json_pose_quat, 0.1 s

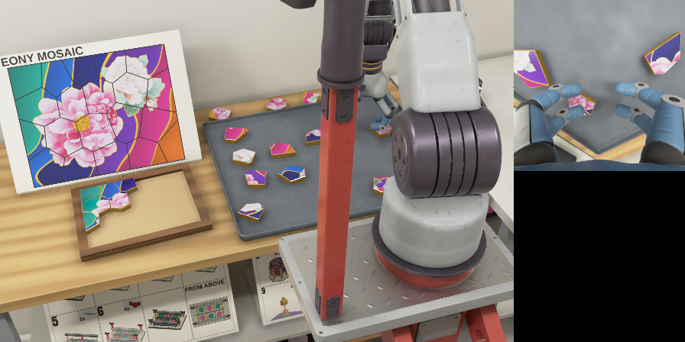R 731 -111 45, 0 1 -100, 61 79 1, 43, tips 18 -30 130, 18 29 131, -18 29 131, -18 -30 130. Base. Camera -400 414 903, 76 -17 -63, -25 -97 -4
{"arm": {"position": [0.731, -0.111, 0.045], "rotation": [0.000, 0.324, 0.946, 0.004], "gripper": 0.043, "thumb": [0.018, -0.030, 0.130], "index": [0.018, 0.029, 0.131], "middle": [-0.018, 0.029, 0.131], "ring": [-0.018, -0.030, 0.130]}, "base": [0.000, 0.000, 0.000]}

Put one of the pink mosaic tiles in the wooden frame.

{"arm": {"position": [0.737, -0.152, 0.038], "rotation": [0.000, 0.218, 0.976, -0.001]}}
